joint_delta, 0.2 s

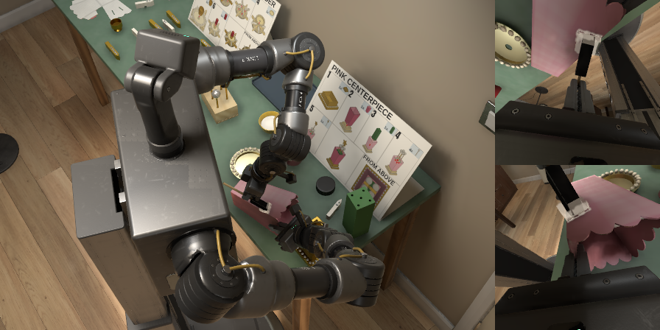R joints 57 -1 -129 71 -9 23 -138, 280 124 46, -48 67 -56, 82 58 0, 2. L joints 74 18 -123 127 -68 -11 -13, 219 191 147, -37 13 -92, -48 -87 7, 3. Torso joints 926. Base. Camera 91 -679 1565, 9 56 -82, 97 -24 -6

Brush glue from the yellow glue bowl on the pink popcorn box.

R500499500499499501501499 L513468523464495539498497
